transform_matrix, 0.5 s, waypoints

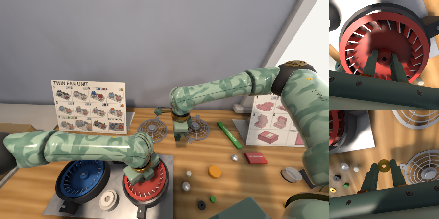R 417 -186 941, 0 1 -100, 95 -31 0, 27. L 322 -14 881, -1 0 -100, 38 -92 0, 27. Base. Camera 144 -28 1383, 70 -25 -67, -34 -94 0
right matrix: 0.311 0.950 0.004 0.417 0.950 -0.311 0.009 -0.186 0.010 0.001 -1.000 0.941; gripper: 0.027
left matrix: 0.925 0.380 -0.006 0.322 0.380 -0.925 -0.004 -0.014 -0.007 0.001 -1.000 0.881; gripper: 0.027
base: 0.000 0.000 0.000

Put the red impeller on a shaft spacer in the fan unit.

right gripper: 0.017
left matrix: 0.926 0.377 0.007 0.322 0.377 -0.926 0.003 -0.014 0.008 0.000 -1.000 0.852; gripper: 0.048
base: 0.000 0.001 0.001
